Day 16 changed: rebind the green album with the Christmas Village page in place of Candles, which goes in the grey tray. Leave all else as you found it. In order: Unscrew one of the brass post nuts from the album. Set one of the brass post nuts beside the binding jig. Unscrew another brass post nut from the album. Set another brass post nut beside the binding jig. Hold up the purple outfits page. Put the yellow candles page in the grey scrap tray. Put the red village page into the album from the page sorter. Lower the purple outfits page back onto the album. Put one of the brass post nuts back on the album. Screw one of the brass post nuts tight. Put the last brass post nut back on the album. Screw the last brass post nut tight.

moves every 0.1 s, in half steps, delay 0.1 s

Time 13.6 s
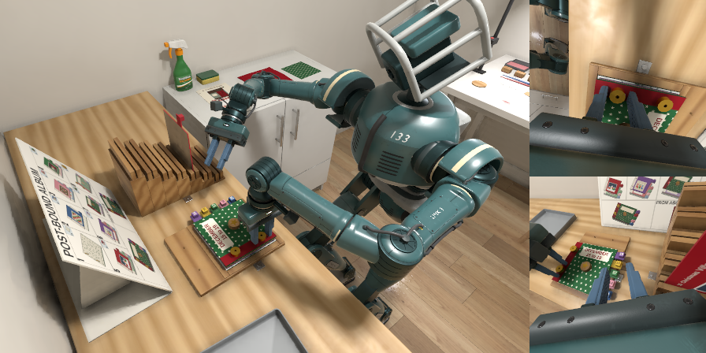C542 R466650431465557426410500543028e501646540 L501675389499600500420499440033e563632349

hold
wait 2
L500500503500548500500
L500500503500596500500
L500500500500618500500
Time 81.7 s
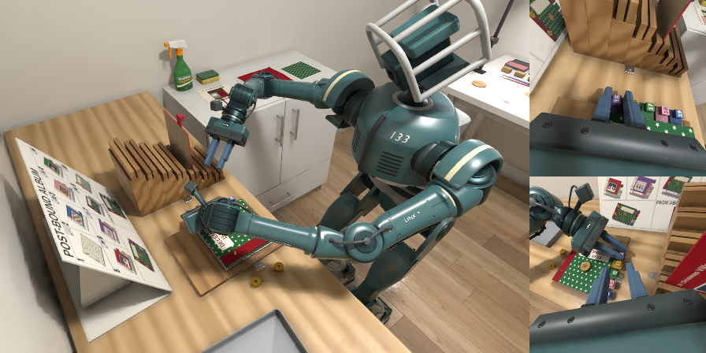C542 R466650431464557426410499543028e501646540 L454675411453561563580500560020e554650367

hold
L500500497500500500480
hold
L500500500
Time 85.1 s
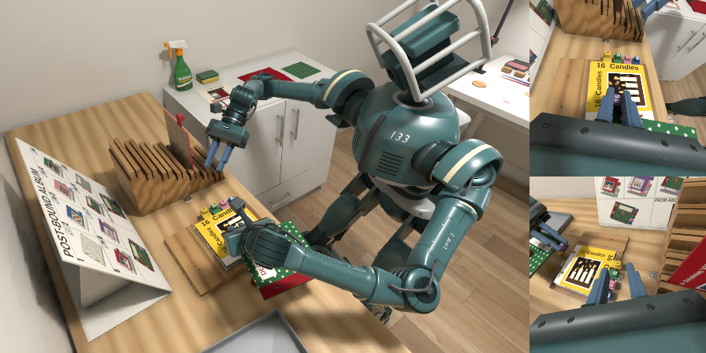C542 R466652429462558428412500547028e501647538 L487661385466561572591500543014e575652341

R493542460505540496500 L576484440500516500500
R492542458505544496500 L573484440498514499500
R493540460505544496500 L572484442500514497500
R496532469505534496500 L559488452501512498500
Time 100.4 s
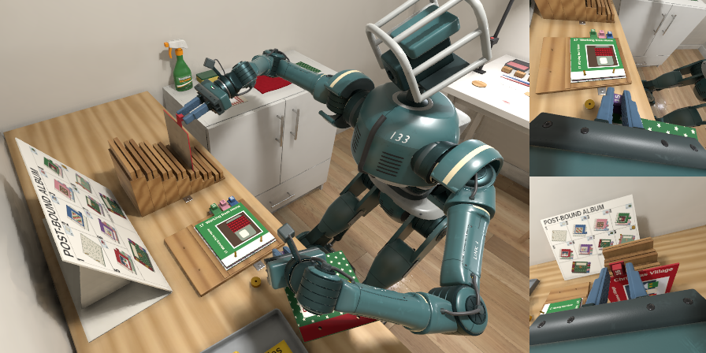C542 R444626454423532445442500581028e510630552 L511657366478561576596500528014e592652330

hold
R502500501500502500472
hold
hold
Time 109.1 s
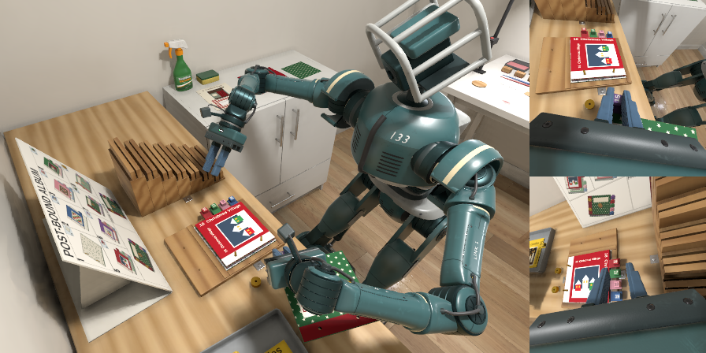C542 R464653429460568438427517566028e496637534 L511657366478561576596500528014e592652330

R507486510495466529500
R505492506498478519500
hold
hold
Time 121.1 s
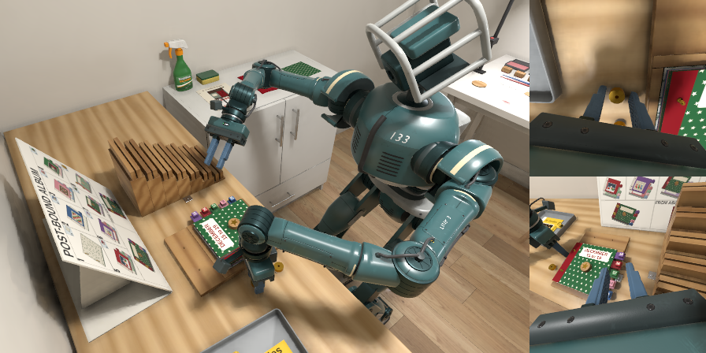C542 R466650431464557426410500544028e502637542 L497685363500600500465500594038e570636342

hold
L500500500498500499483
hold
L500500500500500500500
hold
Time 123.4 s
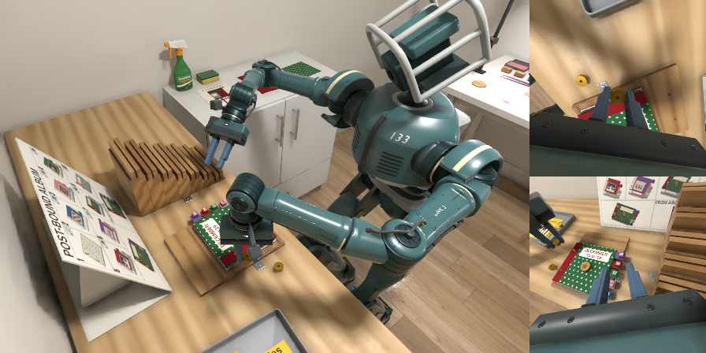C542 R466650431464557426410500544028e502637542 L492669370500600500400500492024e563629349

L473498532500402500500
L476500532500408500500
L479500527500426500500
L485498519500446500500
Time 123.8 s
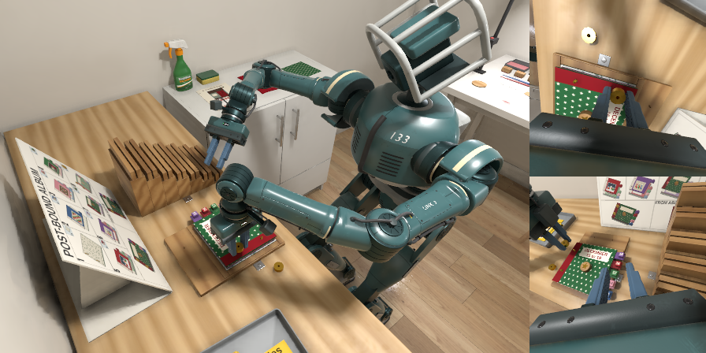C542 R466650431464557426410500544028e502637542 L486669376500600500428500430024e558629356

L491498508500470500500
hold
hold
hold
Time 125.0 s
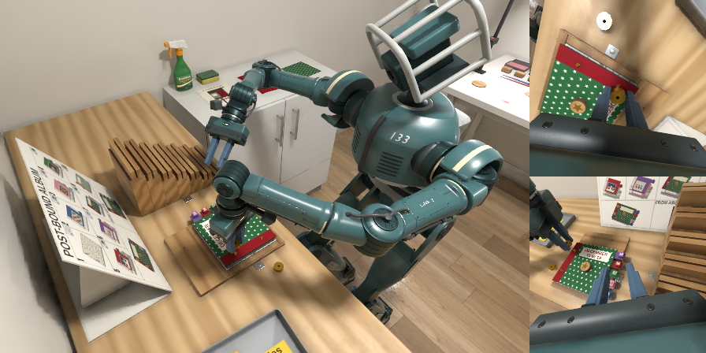C542 R466650431464557426410500544028e502637542 L485668378500600500442500418024e556629359

L501526498
L501526498
L501516498
L500512500
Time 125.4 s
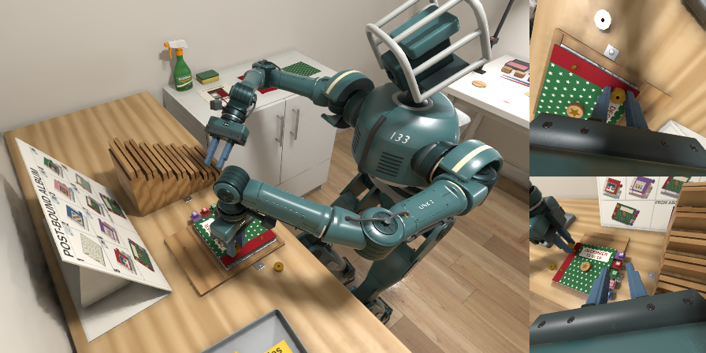C542 R466650431464557426410500544028e502637542 L485672378500600500442500418024e556631358

L500510500
L500506500
hold
hold
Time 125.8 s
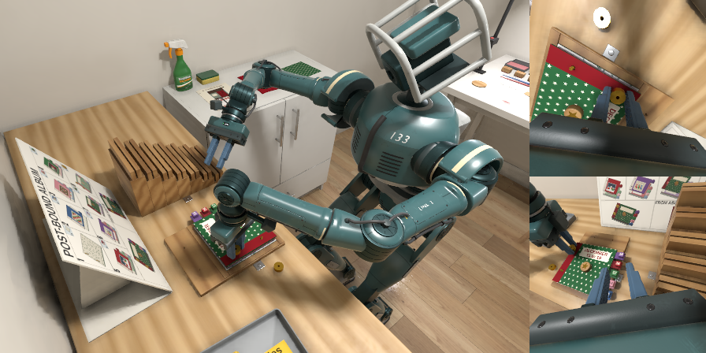C542 R466650431464557426410500544028e502637542 L485674378499600500442500418024e557632358

L500506497500548500500
L500506497500598500500
L500504497500618500500
L501500498500618500500
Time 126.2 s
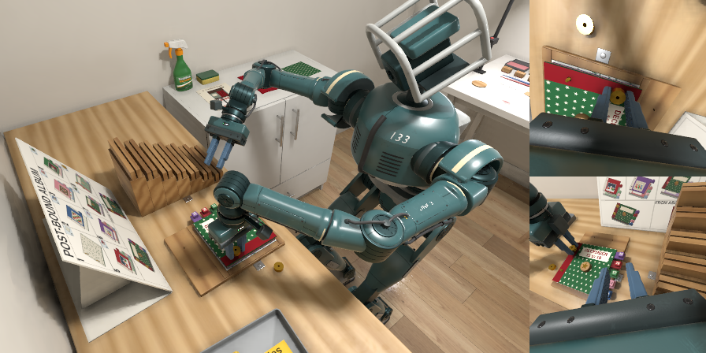C542 R466650431464557426410500544028e502637542 L485675377500600500418500443024e557632358

L500500500500620500500
L500500500499620502500
L499500502500620503500
L499500502502620501500
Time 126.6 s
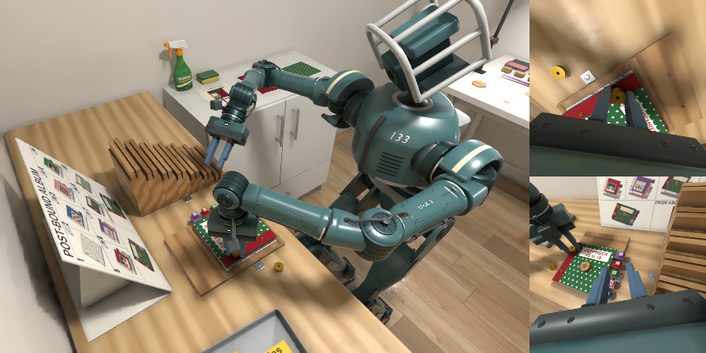C542 R466650431464557426410500544028e502637542 L485675377500600500403500526024e557631358

L496500502502618501500
L496500502502622501500
L497500500502620501500
L497500500500618503500
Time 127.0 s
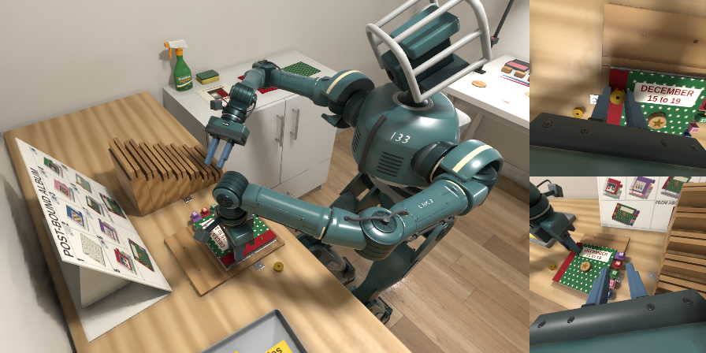C542 R466650431464557426410500544028e502637542 L485675377501600500459500591024e556631358

L497500500500620503500
L499500502502620501500
L499500502502620501500
L498500503502620501500
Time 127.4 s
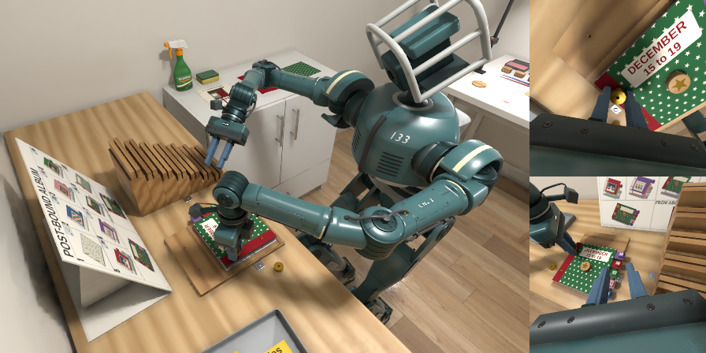C542 R466650431464557426410500544028e502637542 L485675377500600500544500590024e556630358

L498500503502620501500
L499500504502620501500
L500500503502620501500
L502498501502620501500
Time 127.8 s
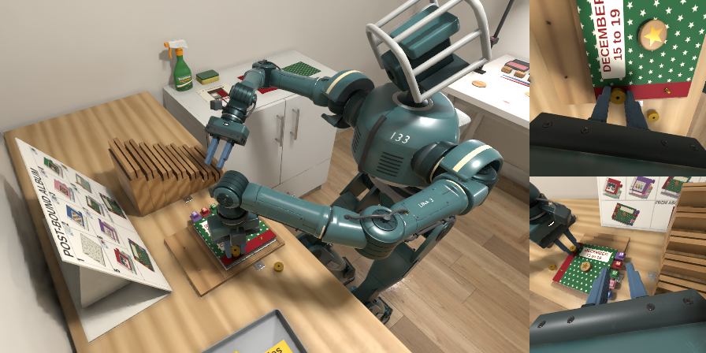C542 R466650431464557426410500544028e502637542 L485675378500600500597500523024e556630358

L502498501502620501500
L502498501500620500500
L500498500500618500500
L500498500502620501500
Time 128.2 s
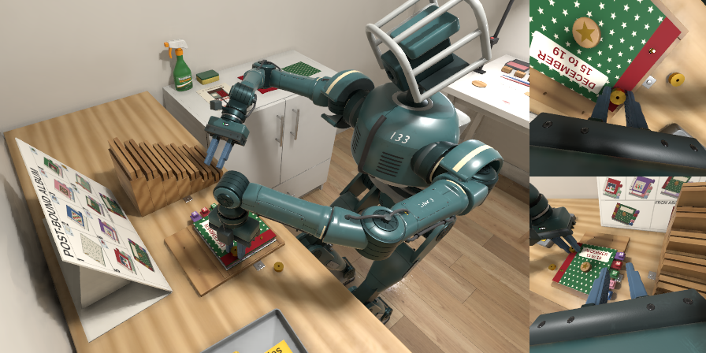C542 R466650431464557426410500544028e502637542 L485675378500600500580500440024e557629358

L501498498502620501500
L501498498500612500500
L501498498500572500500
hold
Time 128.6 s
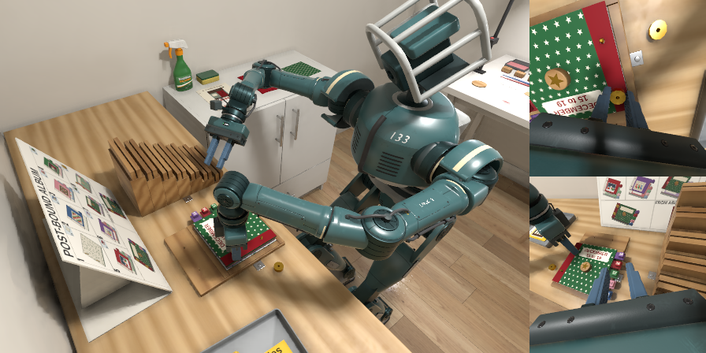C542 R466650431464557426410500544028e502637542 L485675378500600500507500400024e557629358

hold
hold
L500498500500500500510
L500498500500500500509
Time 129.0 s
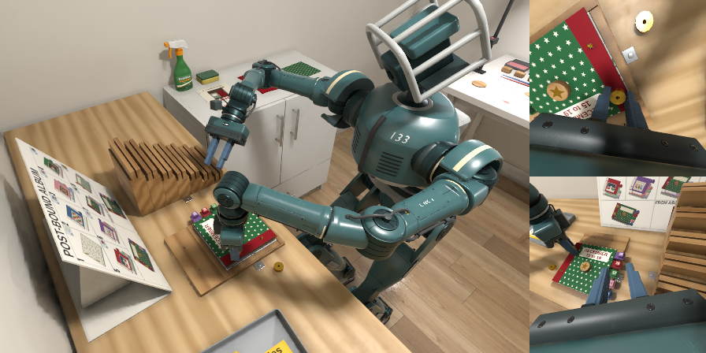C542 R466650431464557426410500544028e502637542 L485675378500600500495500400024e557629357

hold
hold
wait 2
L500502500500474500500
L500502500500428500500
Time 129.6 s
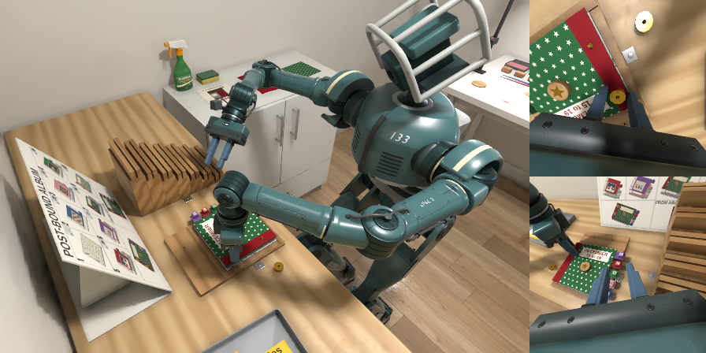C542 R466650431464557426410500544028e502637542 L485675378500600500497500400033e557629358

L500500500498394499500
L500500500498382499500
L499500502500380500500
L500500500500380500500
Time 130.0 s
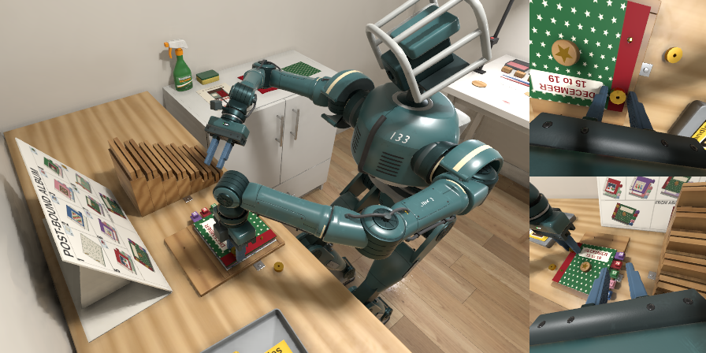C542 R466650431464557426410500544028e502637542 L485675378500600500567500425033e557629358

L500500500500380500500
L500500500498380499500
L498500499498382499500e496510505
L498498499500382500500
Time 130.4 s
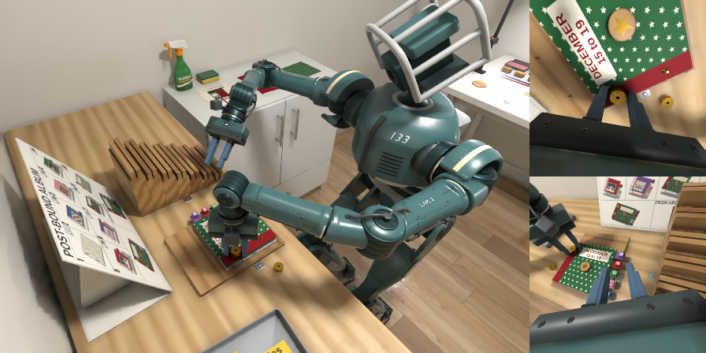C542 R466650431464557426410500544028e502637542 L485675378500600500600500503033e557629358

L500500500500380500500
L500498500500382500500
L499500502498380499500
L500500500498382499500
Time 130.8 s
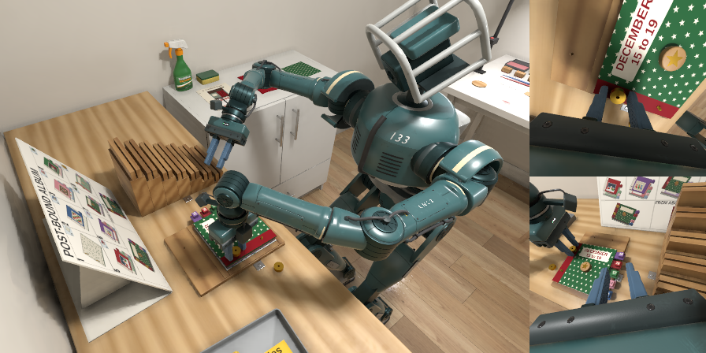C542 R466650431464557426410500544028e502637542 L485675378500600500561500579033e556630358

L500500500500380500500
L501500498500380500500
L500500500498380499500
L500500500498382499500
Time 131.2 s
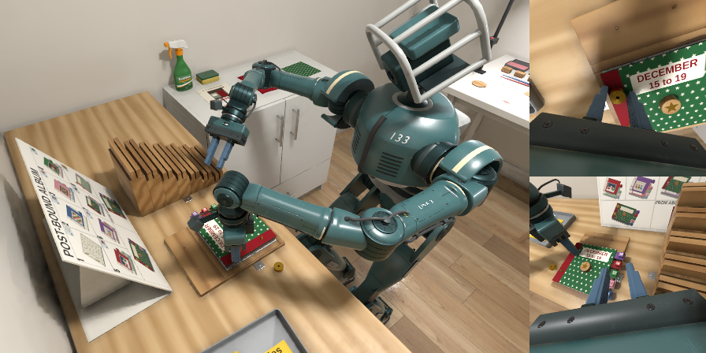C542 R466650431464557426410500544028e502637542 L485675378500600500478500598033e557631358

L500500500500382500500
L500500500500380500500
L500500500498380499500
L500500500498382499500
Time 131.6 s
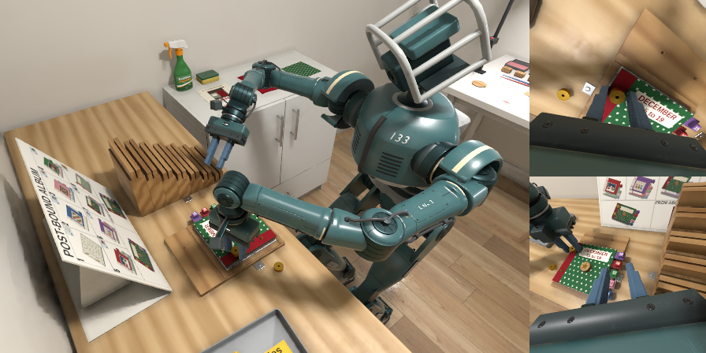C542 R466650431464557426410500544028e502637542 L485675378500600500411500545033e557631358

L500500500500382500500
L500500500500380500500
L500500500501380498500
L500500500501380498500
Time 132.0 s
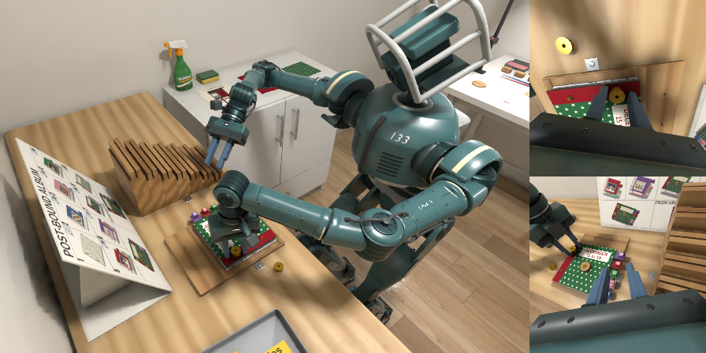C542 R466650431464557426410500544028e502637542 L485675378500600500408500460033e556631358

L500500500498406499488
L500500500498452499500
L500500500500486500500
L500500500
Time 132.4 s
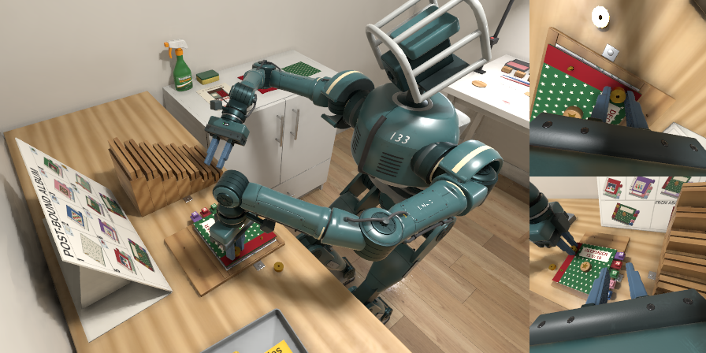C542 R466650431464557426410500544028e502637542 L485675378500600500442500419024e556631358

hold
L500500500500500500495
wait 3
L500500500500550500500
L500500500500598500500
L500500500500618500500
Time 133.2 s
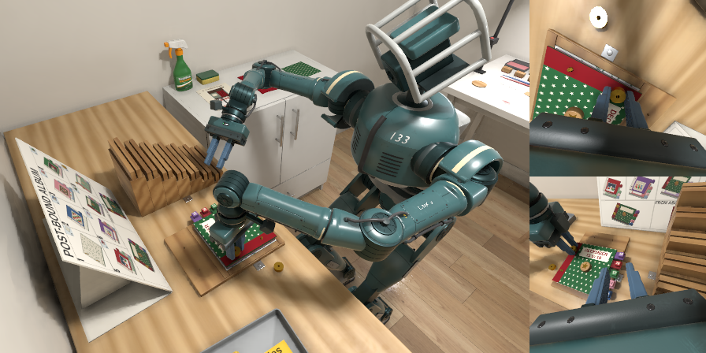C542 R466650431464557426410500544028e502637542 L485675378500600500432500427024e556631358

L500500500502620501500
L500500500502620501500
L500500500500618500500
L498500499500620500500
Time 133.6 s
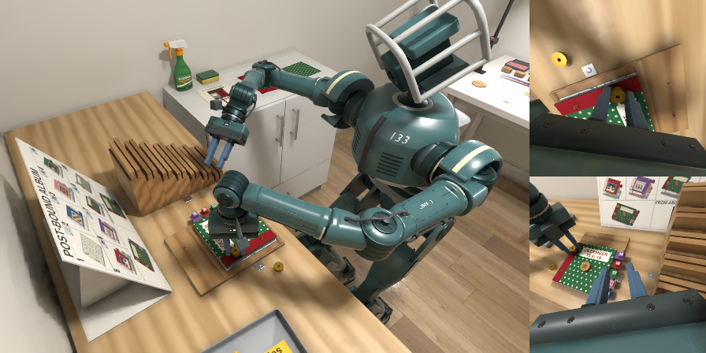C542 R466650431464557426410500544028e502637542 L485675378500600500400500505024e556631358

L498500499502620501500
L500500500502618501500
L500500500500620503500
L499500502500620503500
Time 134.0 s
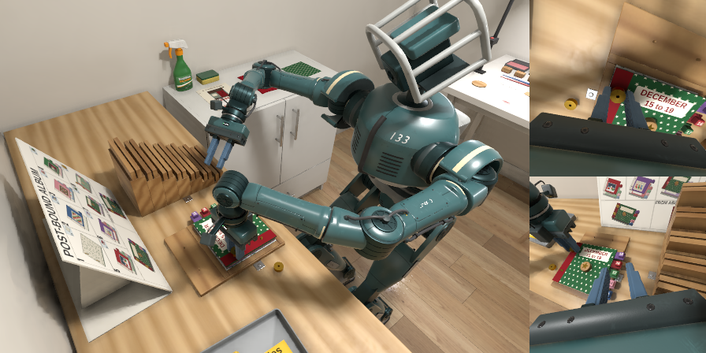C542 R466650431464557426410500544028e502637542 L485675378501600500440501580024e556630358

L499500502502620501500
L499500502502620501500
L499500502502618501500
L499500502500618500500
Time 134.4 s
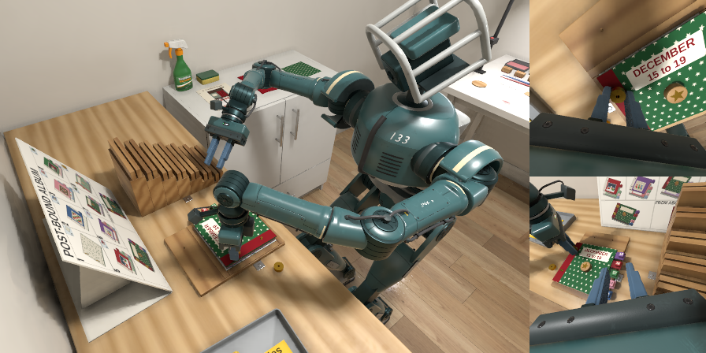C542 R466650431464557426410500544028e502637542 L485675378500600500524500597024e557630358

L499498502500620500500
L500498500502620501500
L500498500503620500500
L500498500500620500500
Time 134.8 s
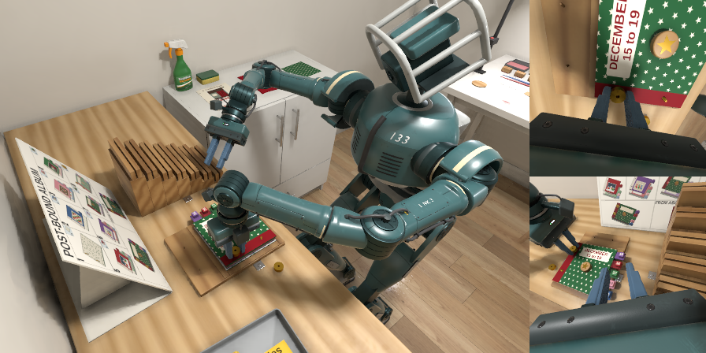C542 R466650431464557426410500544028e502637542 L485675377500600500590500544024e557629358

L500498503500618500500
L502498501500618500500
L500498500502620501500
L500498500502620501500
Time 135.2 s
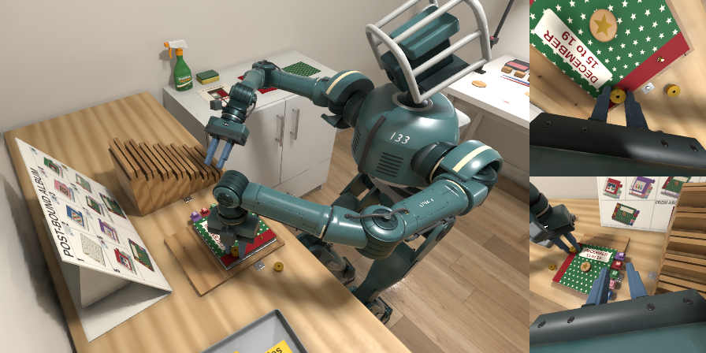C542 R466650431464557426410500544028e502637542 L485675378500600500591500459024e557629358

L500498500500620500500
L500498500500620500500
L500498500500612500510
L500498500500572500509
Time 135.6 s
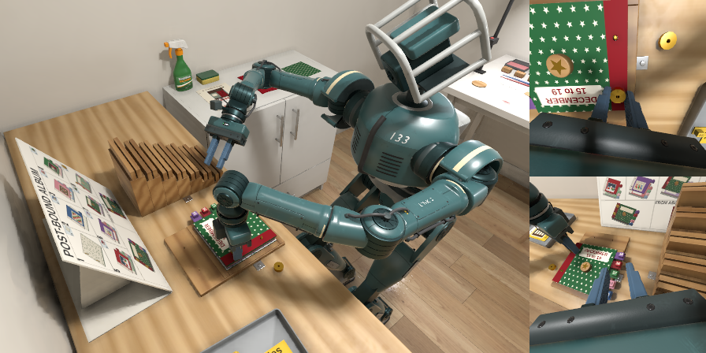C542 R466650431464557426410500544028e502637542 L485675378500600500527500404024e557629358

L500498500500530500500
hold
hold
hold
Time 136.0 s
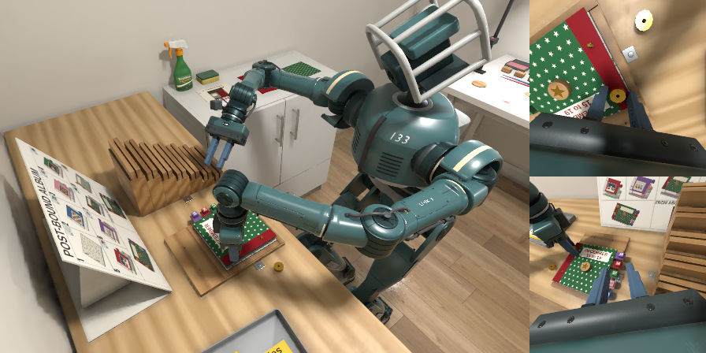C542 R466650431464557426410500544028e502637542 L485675378500600500494500400033e556629358

hold
L500502500500450500500
L500502500500402500500
L501500498500382500500
L500500500500382500500
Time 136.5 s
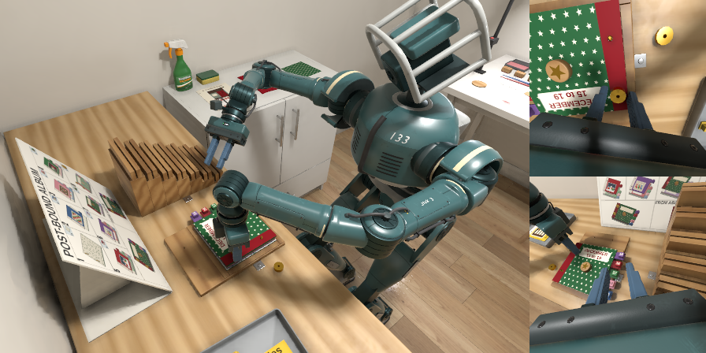C542 R466650431464557426410500544028e502637542 L485675378500600500539500408033e557629358

L500500500500382500500
L500500500498380499500
L500500500498380499500e498510503
L500500500500380500500
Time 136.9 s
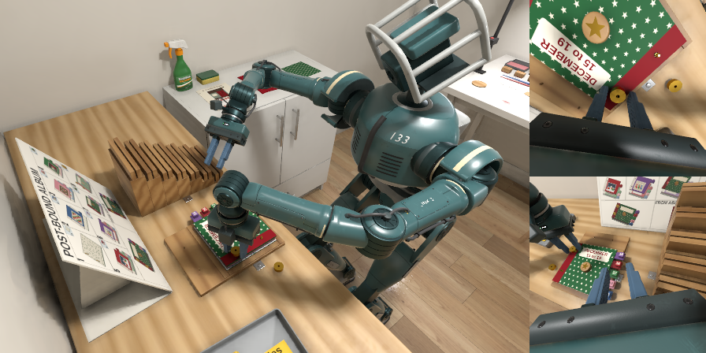C542 R466650431464557426410500544028e502637542 L485675378500600499596500471033e557629358

L500502500500380500500
L500500500500380500500
L499500502500380500500
L500500500500380500500
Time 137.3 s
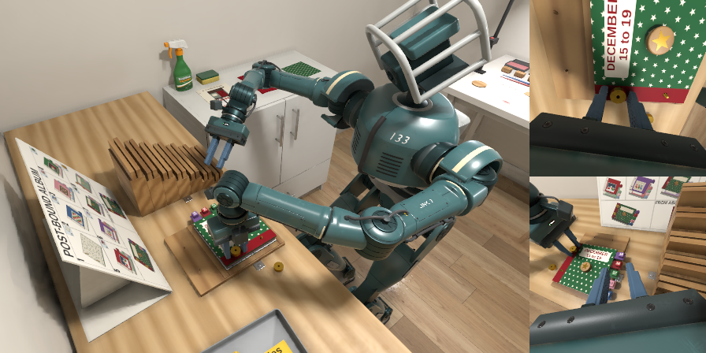C542 R466650431464557426410500544028e502637542 L485675378500600500583500555033e556630358

L500500500500380500500
L500500500498382499500
L500500500498380499500
L500500500500380500500
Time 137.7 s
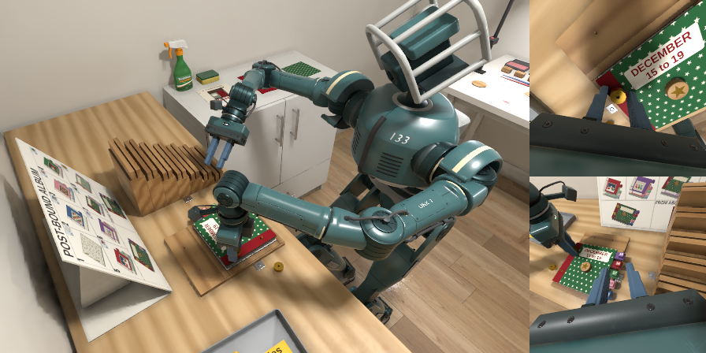C542 R466650431464557426410500544028e502637542 L485675378500600500511500599033e556630358

L501500498500382500500
L501500498500380500500
L500500500498380499500
L500500500498380499500
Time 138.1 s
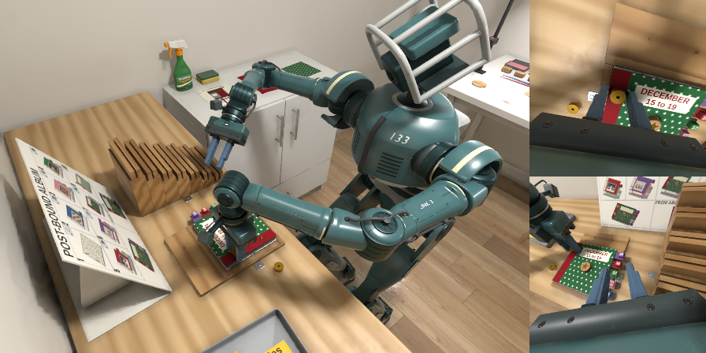C542 R466650431464557426410500544028e502637542 L485675378500600500430500572033e557631358

L499500502500380500500
L500502500500380500500
L500502500500380500500
L500500500501382498500
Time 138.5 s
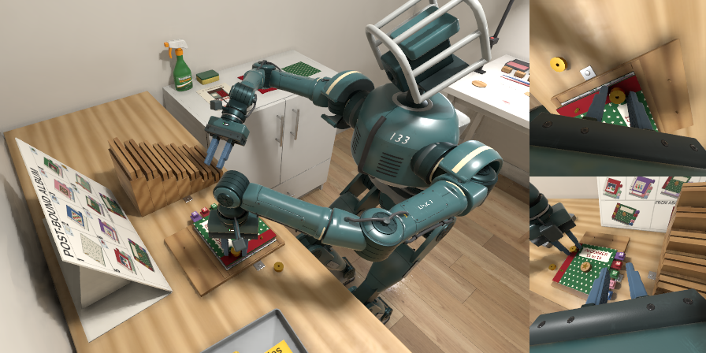C542 R466650431464557426410500544028e502637542 L485675378500600500400500491033e556631358

L500500500501382498500
L500500500498388499488
L500500500498428499500
L500500500500470500500
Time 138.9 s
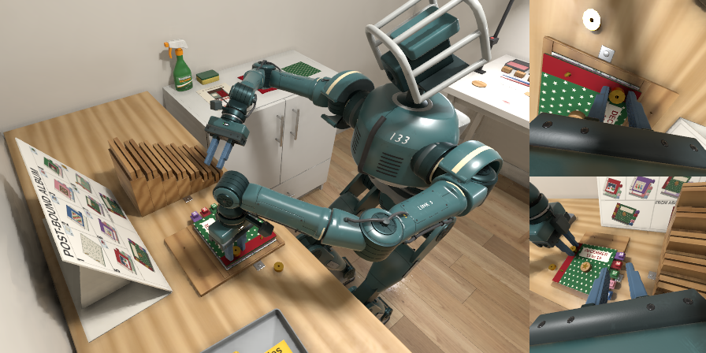C542 R466650431464557426410500544028e502637542 L485675378500600500438500422025e556631358

hold
hold
L500500500500502500496
hold
hold
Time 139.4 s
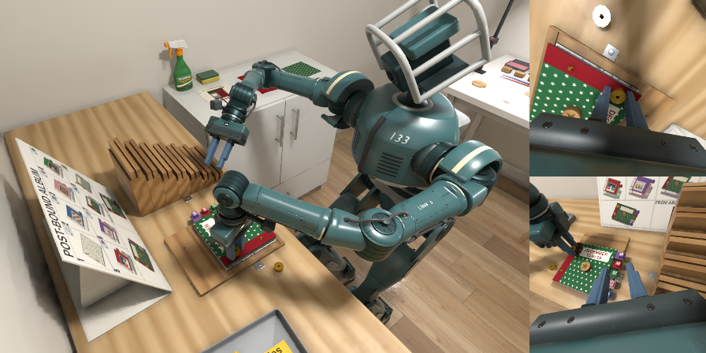C542 R466650431464557426410500544028e502637542 L485675378500600500442500418024e556632358

L500500500500548500500
L500500500500598500500
L500500500500618500500
L500500500500620500500
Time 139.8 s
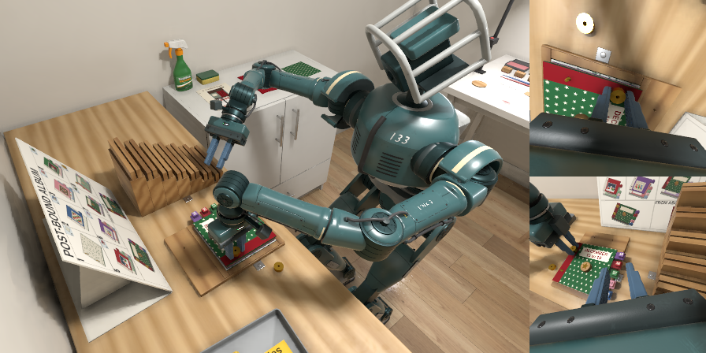C542 R466650431464557426410500544028e502637542 L485675378500600500418500442024e556631358

L500500500502620501500
L500500500502618501500
L500500500500618500500
L500500500500620500500
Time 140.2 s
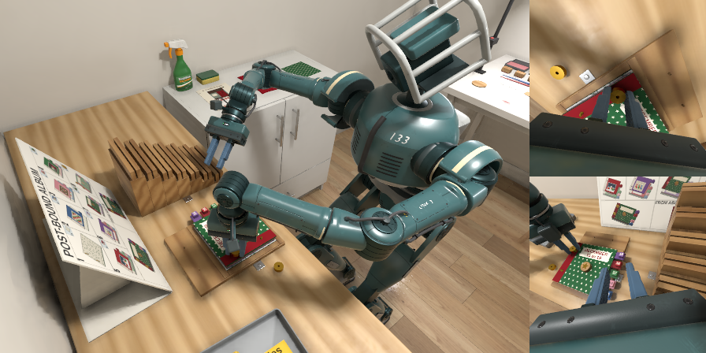C542 R466650431464557426410500544028e502637542 L485675378500600500404500526024e556631358

L500500500500620500500
L500500500502618501500
L500500500502620501500
L500500500502622501500
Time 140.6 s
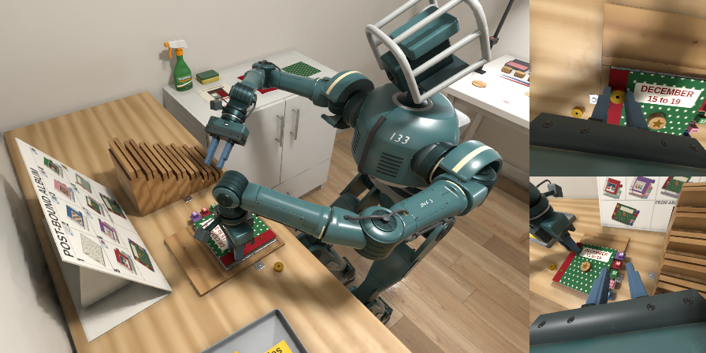C542 R466650431464557426410500544028e502637542 L485675378500600500458500591024e556630358

L500500500502620501500
L500500500502620501500
L500500500502620501500
L500500500502618501500
